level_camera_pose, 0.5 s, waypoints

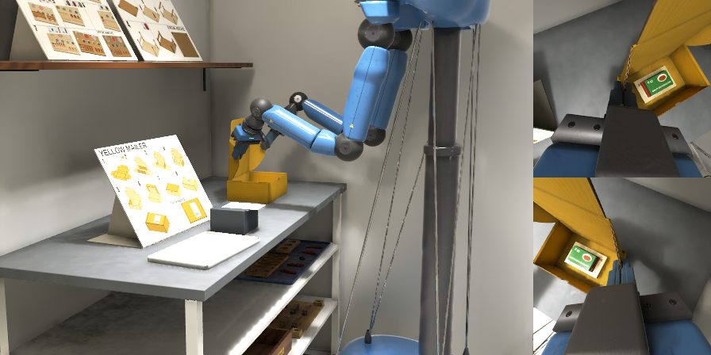R -11 315 2657, -62 77 -16, -30 -4 95, 5. L -105 315 2388, -39 77 51, 82 4 57, 6. Base. Camera 492, 0 16 99, 100 0 0
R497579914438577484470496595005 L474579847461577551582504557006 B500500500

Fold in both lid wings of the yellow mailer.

R499580908433574506505497600000 L478580851444574537557503582000
